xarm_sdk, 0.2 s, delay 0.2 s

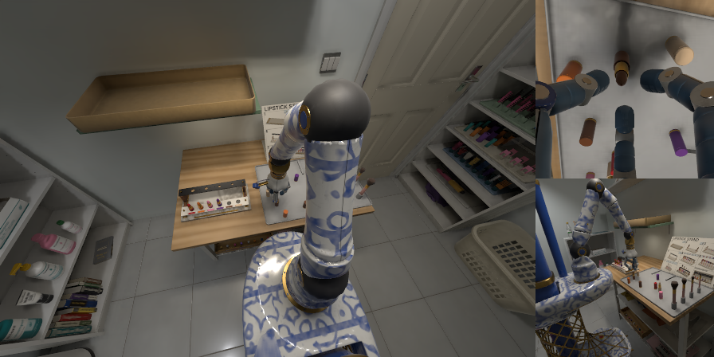R 406 18 99, 1 1 -100, 94 -34 1, 31, tips 0 -23 146, 20 12 146, -20 12 147. Base. Head -11 54. Camera 12 136 771, 58 -12 -80, -20 -98 0
arm.set_servo_cartesian([406.2, 18.2, 99.2, 179.6, -0.5, 69.9])
arm.set_gripper_position(185)
arm.move_thumb(0.0, -23.4, 146.4)
arm.move_index(20.5, 11.6, 146.3)
arm.move_middle(-20.4, 11.6, 146.6)
base.move(0.0, 0.0, 0.0)
head.move(-11.4, 53.5)

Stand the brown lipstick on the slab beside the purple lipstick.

arm.set_servo_cartesian([405.1, 12.9, 91.6, 179.7, -0.1, 69.9])
arm.set_gripper_position(187)
arm.move_index(20.6, 11.6, 146.3)
arm.move_middle(-20.8, 12.1, 146.6)
base.move(0.0, 0.1, 0.0)
head.move(-11.3, 53.5)
